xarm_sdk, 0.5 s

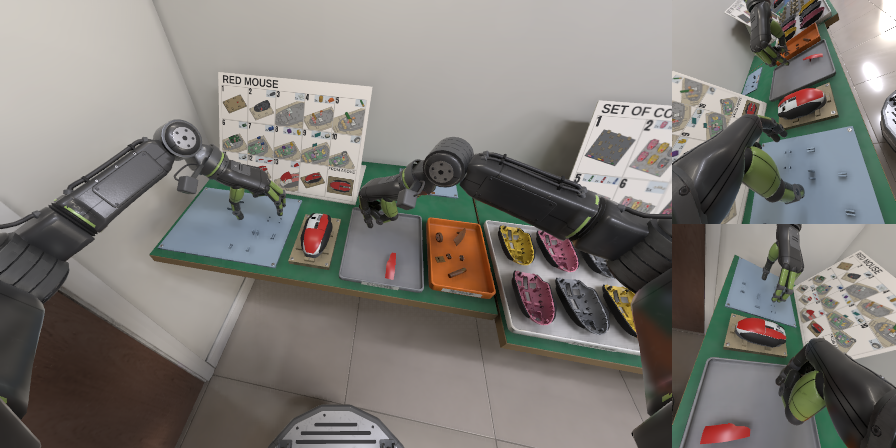R 508 -81 73, -6 5 -100, 60 80 1, 0, tips 21 44 80, 17 48 124, 6 44 74, -10 40 66, -22 39 60. L 550 181 67, 0 -1 -100, -22 97 -1, 77, tips 15 -1 124, 24 -92 125, 6 -93 125, -10 -40 66, -21 -39 59. Base. Head 0 48. Camera 102 0 522, 67 0 -74, 0 -100 0
right.set_servo_cartesian([508.4, -81.5, 72.5, 179.7, -4.5, 143.0])
right.set_gripper_position(0)
right.move_thumb(20.8, 44.3, 80.4)
right.move_index(17.3, 47.9, 124.1)
right.move_middle(5.8, 43.7, 74.5)
right.move_ring(-10.4, 40.4, 66.5)
right.move_little(-22.5, 38.5, 60.0)
left.set_servo_cartesian([550.1, 180.8, 67.4, -179.6, 0.1, -167.0])
left.set_gripper_position(679)
left.move_thumb(15.1, -0.8, 124.0)
left.move_index(24.0, -92.3, 125.5)
left.move_middle(6.1, -92.6, 125.4)
left.move_ring(-9.8, -40.4, 66.3)
left.move_little(-20.9, -38.7, 59.2)
base.move(0.0, 0.0, 0.0)
head.move(-0.1, 47.9)

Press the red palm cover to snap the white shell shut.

right.set_servo_cartesian([513.6, 30.1, 71.9, 179.9, -6.9, 130.7])
right.move_thumb(21.6, 44.3, 80.2)
right.move_index(17.3, 48.1, 124.2)
right.move_middle(5.8, 43.7, 74.4)
right.move_ring(-10.4, 40.4, 66.4)
right.move_little(-22.4, 38.5, 59.9)
left.set_servo_cartesian([559.8, 215.7, 59.4, -179.8, 0.0, -161.1])
left.set_gripper_position(677)
left.move_thumb(15.2, -0.9, 124.0)
left.move_middle(6.1, -93.0, 125.4)
left.move_ring(-9.9, -41.0, 66.0)
left.move_little(-20.6, -38.7, 59.2)
base.move(-0.1, 0.1, 0.0)
head.move(-0.3, 47.8)
